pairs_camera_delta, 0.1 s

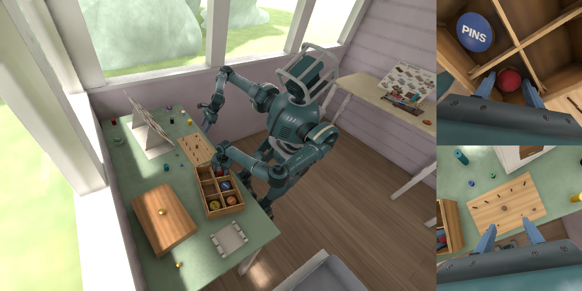R -89 -113 1240, -41 74 54, -36 -67 65, 56. L 11 156 1150, -9 71 70, -89 -37 26, 56. Base. Camera 949, 8 -71 -70

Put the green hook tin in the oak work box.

R: position x=+0 y=+0 z=+0 | L: position x=+2 y=-23 z=-22 rotation rx=+0.1 ry=+0.0 rz=+0.0
